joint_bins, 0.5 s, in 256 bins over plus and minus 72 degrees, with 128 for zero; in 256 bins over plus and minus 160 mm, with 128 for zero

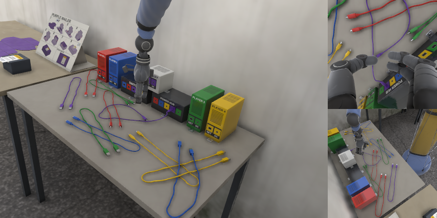R joints 79 79 -111 92 -58 -3 109, 564 -732 94, 0 0 -100, 99 -13 0, 22, tips 0 -23 158, 15 22 160, -15 22 161. Torso joints 919. Base. Camera -518 -732 673, 86 -9 -50, -4 -99 11

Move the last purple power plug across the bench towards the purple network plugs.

121 130 133 125 130 129 174 37 128 128 128 128 128 128 128 128 128 128 128 128 128
